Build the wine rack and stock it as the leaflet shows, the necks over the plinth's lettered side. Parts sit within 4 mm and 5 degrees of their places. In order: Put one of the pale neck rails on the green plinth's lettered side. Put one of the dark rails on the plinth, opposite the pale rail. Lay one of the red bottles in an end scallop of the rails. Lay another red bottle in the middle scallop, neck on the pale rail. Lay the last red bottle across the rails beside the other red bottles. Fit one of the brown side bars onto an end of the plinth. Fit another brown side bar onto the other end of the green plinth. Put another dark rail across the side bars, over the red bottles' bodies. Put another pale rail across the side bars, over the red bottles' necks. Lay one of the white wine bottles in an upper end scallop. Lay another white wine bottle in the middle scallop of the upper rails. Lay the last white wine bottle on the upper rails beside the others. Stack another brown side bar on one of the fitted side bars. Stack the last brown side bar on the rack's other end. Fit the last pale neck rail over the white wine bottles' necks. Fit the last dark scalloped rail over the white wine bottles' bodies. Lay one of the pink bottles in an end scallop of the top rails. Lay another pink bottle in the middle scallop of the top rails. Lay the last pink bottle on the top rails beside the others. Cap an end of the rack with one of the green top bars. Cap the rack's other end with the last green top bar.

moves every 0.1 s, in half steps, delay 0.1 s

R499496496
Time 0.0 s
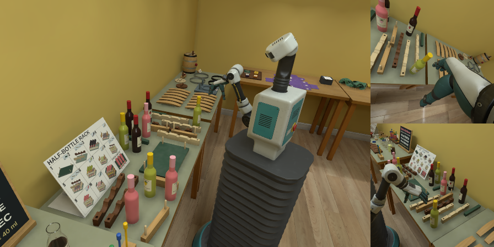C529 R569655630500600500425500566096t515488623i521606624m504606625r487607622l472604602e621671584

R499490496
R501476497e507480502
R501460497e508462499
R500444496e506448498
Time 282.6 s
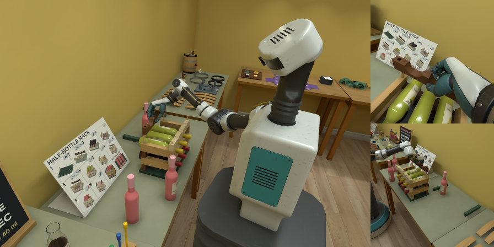C529 R472658537479591465403483515019t515531624i522566625m504563625r488561621l473563609e553629488

hold
hold
R503494497
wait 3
R501504497499502498500
R502510499499506496500
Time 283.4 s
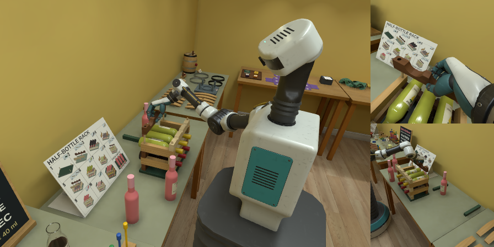C529 R472658537479591465403483515019t515531624i522566625m504563625r488561621l473563609e553629488

R499508498
R501504497
R501502497
R503504497
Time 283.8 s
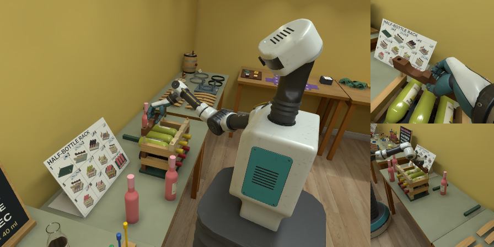C529 R472661537479591465403485518019t515531624i522566625m504563625r488561621l473563609e552630488

R502504495t501524491i499488496
R502504495
hold
R501498497
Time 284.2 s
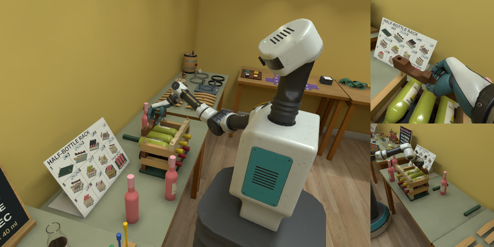C529 R472662537479591465403484518019t515531624i521566625m504563625r488561621l473563609e552630487

hold
hold
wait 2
R499496498
hold
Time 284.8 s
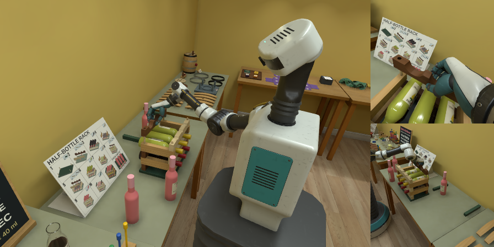C529 R472662537479591465403485518019t515531624i521566625m504563625r488561621l473563609e552630487

R500496496502500499500
R504496494
R502496495502500499500
R501498497502500499500
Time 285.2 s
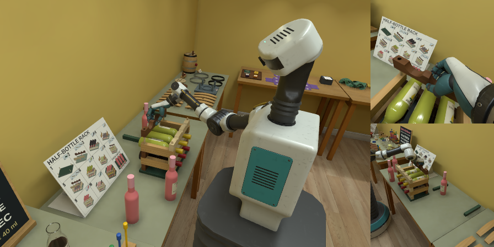C529 R471663537479592465403485517019t515531624i521566625m504563625r488561621l473563609e552630487

hold
hold
hold
R502502495
